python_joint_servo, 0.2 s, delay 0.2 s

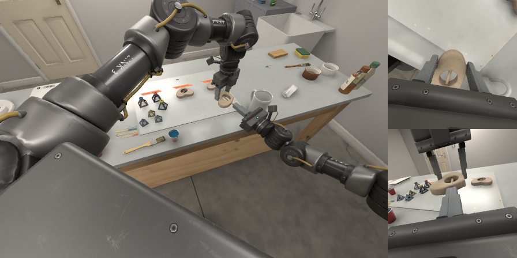R joints 65 18 -105 79 26 6 -109, 629 86 116, 42 91 2, 91 -42 0, 0. L joints 102 4 -122 52 -73 26 24, 667 166 122, 2 4 -100, 91 -41 0, 56. Torso joints 820. Camera 117 34 588, 54 27 -80, 45 -89 0
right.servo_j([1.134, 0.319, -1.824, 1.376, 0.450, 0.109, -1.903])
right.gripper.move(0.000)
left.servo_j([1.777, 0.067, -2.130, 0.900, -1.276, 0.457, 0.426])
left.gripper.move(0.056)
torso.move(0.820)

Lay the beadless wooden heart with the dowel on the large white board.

right.servo_j([1.133, 0.304, -1.819, 1.370, 0.450, 0.101, -1.904])
left.servo_j([1.774, 0.065, -2.113, 0.907, -1.268, 0.470, 0.432])
left.gripper.move(0.046)
